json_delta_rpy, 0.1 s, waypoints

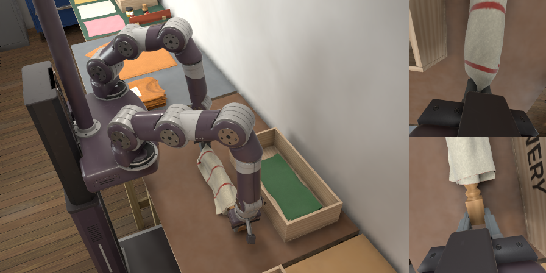R 326 -364 831, 2 30 -96, 100 -7 0, 31. L 338 -21 880, 0 0 -100, -100 2 0, 9. Base. Camera -11 -1060 1923, 24 71 -66, 93 -37 -6

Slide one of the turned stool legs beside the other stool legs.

{"right": {"position": {"x": 0.0, "y": 2.2, "z": 3.0}, "rotation": {"roll": -0.9, "pitch": 0.1, "yaw": 0.0}, "grip": 0.29}, "left": {"position": {"x": -0.1, "y": 4.1, "z": -17.8}, "rotation": {"roll": -0.1, "pitch": -0.1, "yaw": 0.0}, "grip": 0.08}, "base": {"forward": -0.4, "left": 0.0, "turn_left": 0.0}}
